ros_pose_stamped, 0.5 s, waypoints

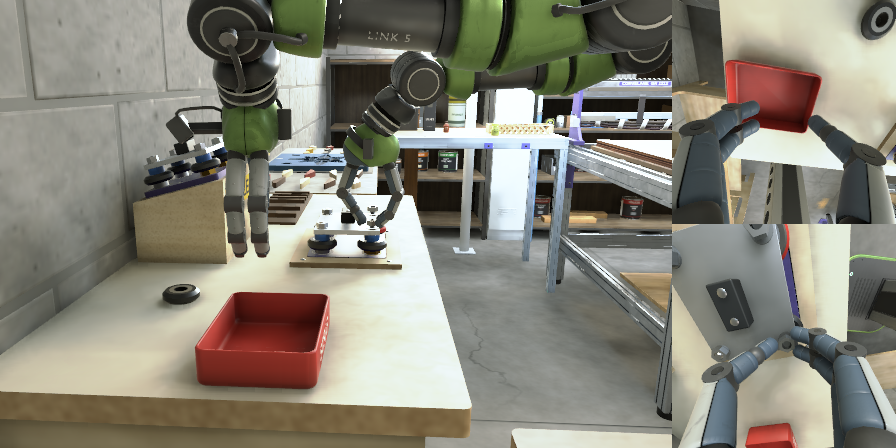R 549 8 72, 0 0 -100, -98 -19 0, 14, tips 0 -15 145, 12 15 146, -12 17 146. L 559 368 131, 0 0 -100, 37 -93 0, 54, tips 0 36 145, 12 -35 146, -12 -35 146. Base. Camera 247 897 291, 37 -90 -24, -93 -38 0
right_pose: {position: {x: 0.5490, y: 0.0084, z: 0.0721}, orientation: {x: 0.772, y: -0.635, z: 0.001, w: 0.002}}
right_gripper: {position: 0.0144}
right_thumb: {thumb_x: 0.0000, thumb_y: -0.0155, thumb_z: 0.1445}
right_index: {index_x: 0.0115, index_y: 0.0154, index_z: 0.1457}
right_middle: {middle_x: -0.0115, middle_y: 0.0166, middle_z: 0.1462}
left_pose: {position: {x: 0.5588, y: 0.3678, z: 0.1309}, orientation: {x: 0.982, y: 0.190, z: -0.002, w: 0.000}}
left_gripper: {position: 0.0535}
left_thumb: {thumb_x: 0.0000, thumb_y: 0.0359, thumb_z: 0.1454}
left_index: {index_x: 0.0115, index_y: -0.0347, index_z: 0.1465}
left_middle: {middle_x: -0.0115, middle_y: -0.0347, middle_z: 0.1465}
base: {forward: 0.0000, left: 0.0000, turn_left: 0.000}

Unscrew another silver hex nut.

right_pose: {position: {x: 0.5484, y: 0.0062, z: 0.0762}, orientation: {x: 0.336, y: -0.942, z: 0.003, w: 0.002}}
right_gripper: {position: 0.0201}
right_thumb: {thumb_x: 0.0000, thumb_y: -0.0194, thumb_z: 0.1455}
right_index: {index_x: 0.0115, index_y: 0.0185, index_z: 0.1467}
right_middle: {middle_x: -0.0115, middle_y: 0.0182, middle_z: 0.1462}
left_pose: {position: {x: 0.5585, y: 0.3679, z: 0.1315}, orientation: {x: 0.982, y: 0.190, z: -0.001, w: 0.000}}
left_gripper: {position: 0.0533}
left_thumb: {thumb_x: 0.0000, thumb_y: 0.0362, thumb_z: 0.1454}
left_index: {index_x: 0.0115, index_y: -0.0344, index_z: 0.1466}
left_middle: {middle_x: -0.0115, middle_y: -0.0344, middle_z: 0.1466}
base: {forward: -0.0001, left: 0.0003, turn_left: 0.000}
